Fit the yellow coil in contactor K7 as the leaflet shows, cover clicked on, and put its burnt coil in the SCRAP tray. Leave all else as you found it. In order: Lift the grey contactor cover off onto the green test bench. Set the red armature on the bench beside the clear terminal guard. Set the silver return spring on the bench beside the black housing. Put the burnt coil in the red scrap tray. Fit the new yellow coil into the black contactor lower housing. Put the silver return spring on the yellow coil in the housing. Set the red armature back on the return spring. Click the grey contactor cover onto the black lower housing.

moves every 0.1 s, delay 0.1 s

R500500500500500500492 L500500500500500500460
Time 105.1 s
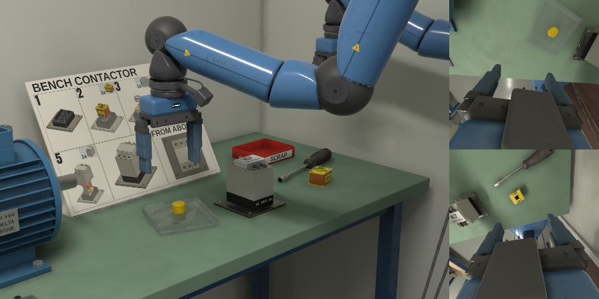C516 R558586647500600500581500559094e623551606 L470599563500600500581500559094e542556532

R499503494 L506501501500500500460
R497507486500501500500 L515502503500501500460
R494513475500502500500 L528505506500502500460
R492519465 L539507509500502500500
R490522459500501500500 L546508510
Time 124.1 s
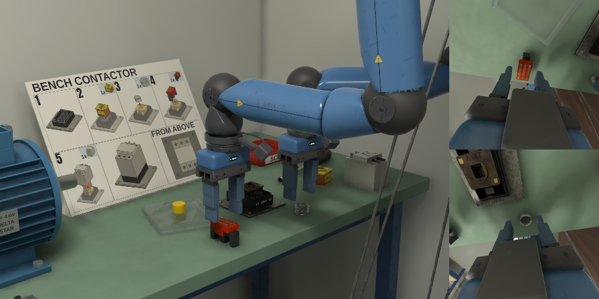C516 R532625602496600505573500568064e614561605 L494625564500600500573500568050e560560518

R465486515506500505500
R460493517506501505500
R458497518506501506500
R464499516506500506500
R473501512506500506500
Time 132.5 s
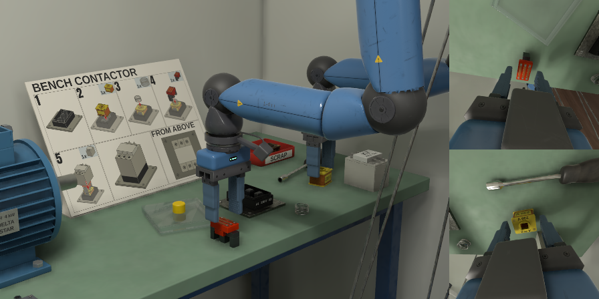C516 R551632647500600499556500583060e619561607 L494625564500600500573500568050e560560518

hold
hold
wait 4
R501499500
hold
R500499500
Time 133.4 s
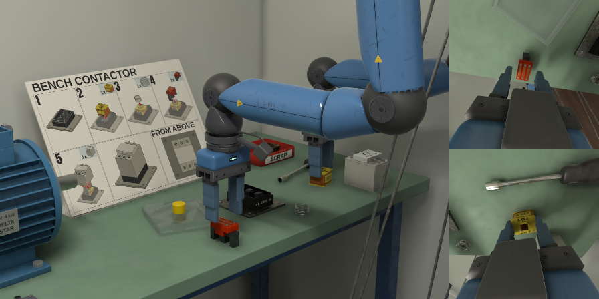C516 R551632647500600499556500583046e619561607 L494625564500600500573500568050e560560518

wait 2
R500495500
R500491500
R501487500
R499482499
R492478493500502500500
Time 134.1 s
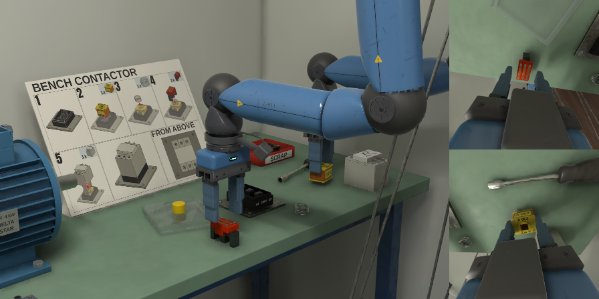C516 R551627647500600499556500583046e619561607 L494625564500600500573500568050e560560518

R483475486500504500500
R473479479500505500500
R466486473500505500500
R463493470500505500500
R462497469500505500500
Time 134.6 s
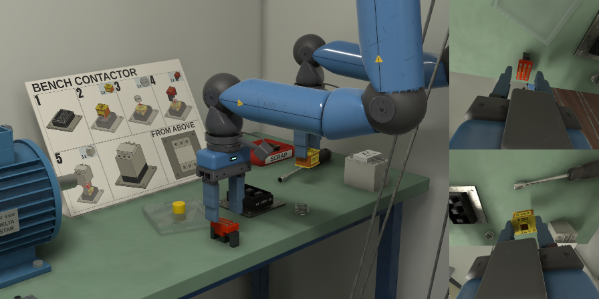C516 R538617636500600500562500578046e611561609 L494625564500600500573500568050e560560518

R461499469499505500500
R462500469499505501500
R462500469500505501500
R463501470500505500500
R468502475500505500500
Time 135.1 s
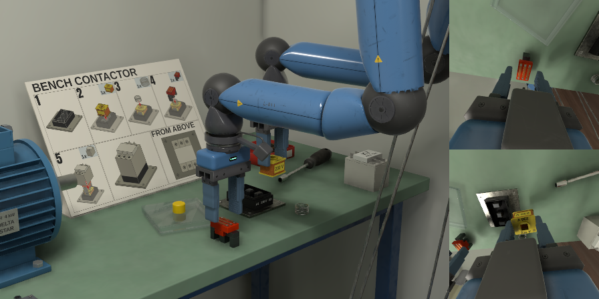C516 R517617619500600500570499572046e594557608 L494625564500600500573500568050e560560518

R476504481500505501500
R487506489499503501500
R497508497
R501505500
hold
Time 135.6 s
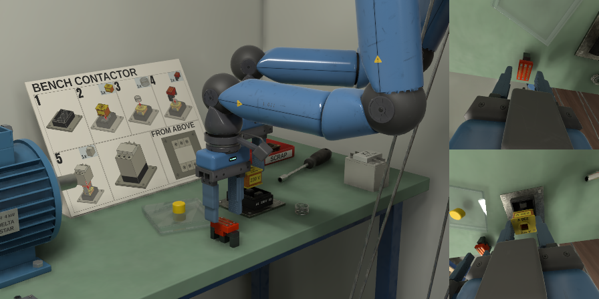C516 R508620612500600500574500568046e587555607 L494625564500600500573500568050e560560518

R500500500
hold
hold
R500502500
R500506501501500500500
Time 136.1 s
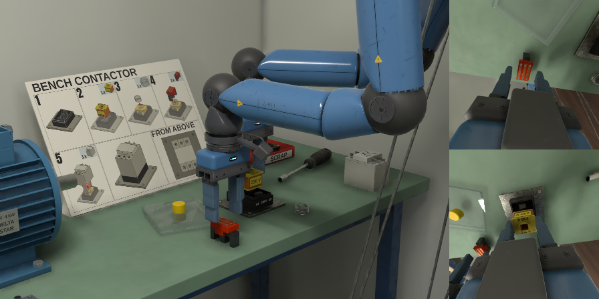C516 R508621612500600500573500568046e587555607 L494625564500600500573500568050e560560518

R501508501
R501509500
R500511499
R500513500
R500510500
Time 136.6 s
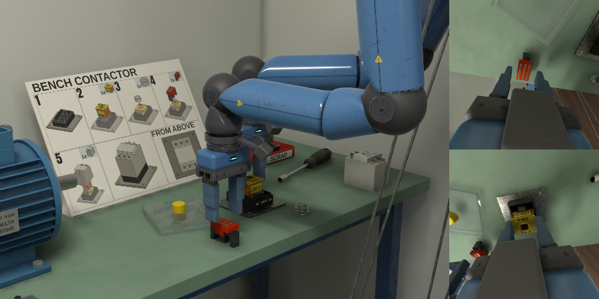C516 R508626612500600500574499568046e587555607 L494625564500600500573500568050e560560518

R500506500500500500520
hold
hold
hold
hold
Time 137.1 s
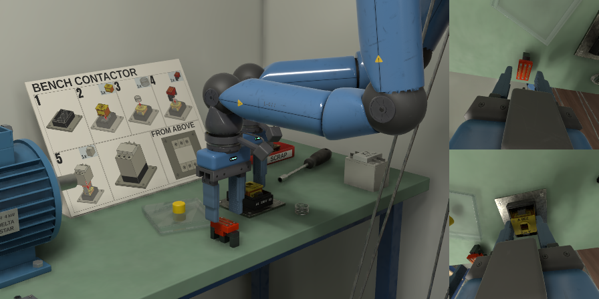C516 R508629612500600500573499568063e586554607 L494625564500600500573500568050e560560518

hold
hold
hold
R500490500
R502481499500500500480
R511483496
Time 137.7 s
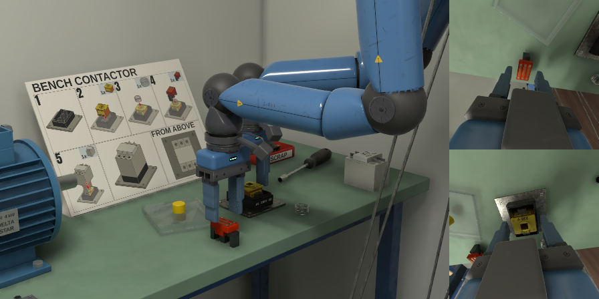C516 R508626612500600501573500568066e587555607 L494625564500600500573500568050e560560518

R521489491
R532493486
R539497483
R542503483
R539509484
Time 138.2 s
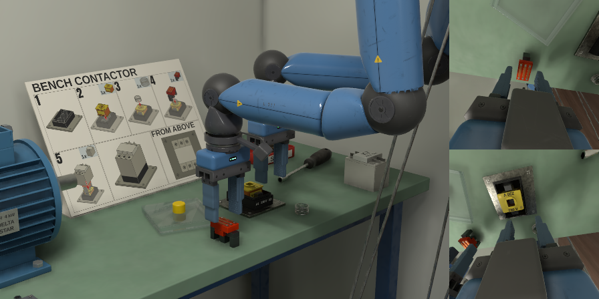C516 R524621605500600501574500568046e606560605 L494625564500600500573500568050e560560518

R529516488
R517520493499500500500
R508518496
R502513499
R500506500
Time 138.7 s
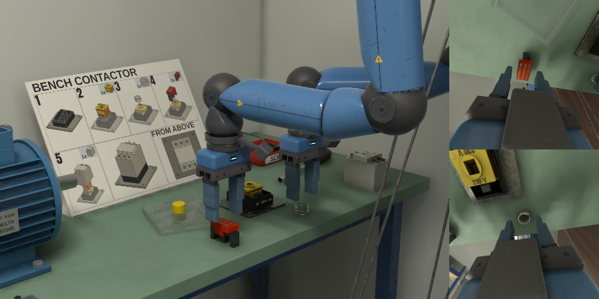C516 R535629601500600500574500568046e614561605 L494625564500600500573500568050e560560518

hold
hold
R500509500
R500518500500500500478
R500515500
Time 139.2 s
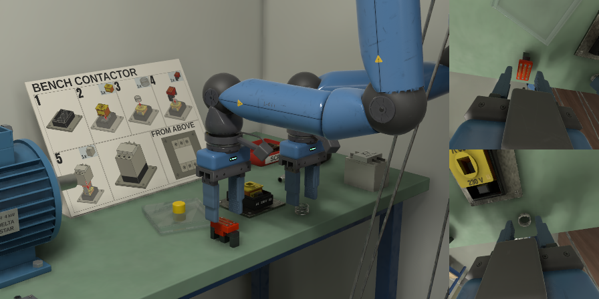C516 R535634601500600500574500568046e613561605 L494625564500600500573500568050e560560518

R500507500
hold
hold
R500500500
hold
